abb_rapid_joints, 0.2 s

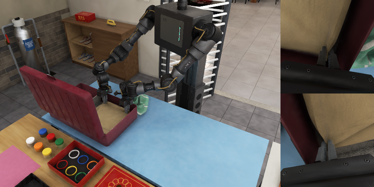R joints 38 18 -32 57 -75 -57 -17, 557 -248 57, 7 2 -100, 94 32 7, 6. L joints 32 -12 -37 53 -52 -81 18, 487 -45 59, 6 2 -100, -95 -32 -6, 9. Torso joints 936. Base. Camera 1120 1038 1104, -47 -67 -58, -81 59 -3
T_ROB_R: MoveAbsJ [38.0,18.0,-31.7,57.1,-74.6,-56.5,-17.0], vmax, fine, tool0;
T_ROB_R: g_MoveTo 6.5;
T_ROB_L: MoveAbsJ [32.4,-12.4,-37.2,53.4,-52.1,-80.7,18.3], vmax, fine, tool0;
T_ROB_L: g_MoveTo 8.6;
Set_torso [935.8];
Set_base [0.0,0.0,0.0];

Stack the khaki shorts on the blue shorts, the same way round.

T_ROB_R: MoveAbsJ [38.6,17.7,-31.7,55.9,-74.7,-56.3,-17.5], vmax, fine, tool0;
T_ROB_R: g_MoveTo 16.5;
T_ROB_L: MoveAbsJ [32.8,-12.5,-37.4,52.6,-51.6,-80.3,18.0], vmax, fine, tool0;
T_ROB_L: g_MoveTo 27.6;
